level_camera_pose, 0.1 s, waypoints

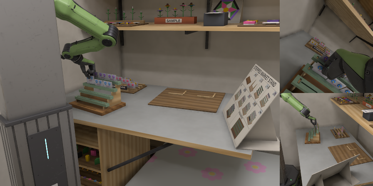R -315 394 1612, 16 98 7, 61 -15 78, 0, tips 22 46 122, 21 58 125, 6 34 78, -10 33 67. Base. Camera 559, -1 30 95, 100 3 0
R421598653516598507561485578000t500500500i500500500m500500500r500500500 B500500500

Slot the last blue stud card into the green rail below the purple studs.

R421599653516599507561485578000t501502499i500496499
